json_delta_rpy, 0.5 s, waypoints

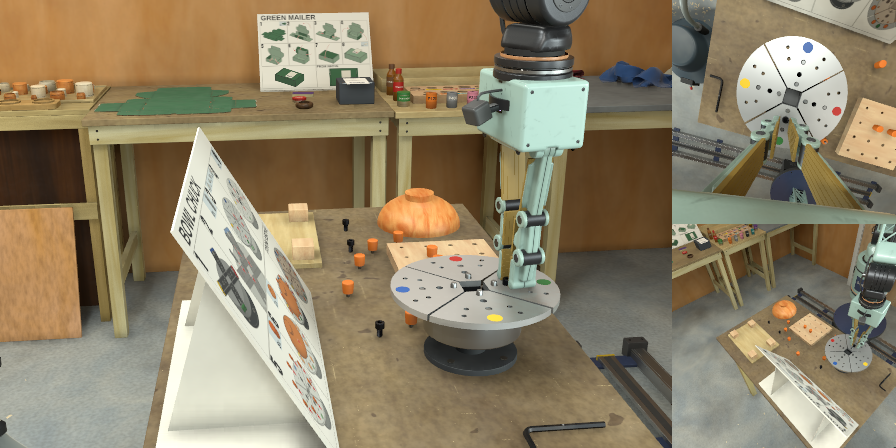R 789 360 120, 0 0 -100, 15 -99 0, 18. Base. Camera 1119 1249 507, -11 -94 -34, -99 12 -1

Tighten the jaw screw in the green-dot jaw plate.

{"arm": {"position": {"x": 0.2, "y": -2.3, "z": 0.7}, "rotation": {"roll": 0.2, "pitch": 0.1, "yaw": 13.3}, "grip": 0.00}, "base": {"forward": 0.0, "left": -0.2, "turn_left": -0.1}}
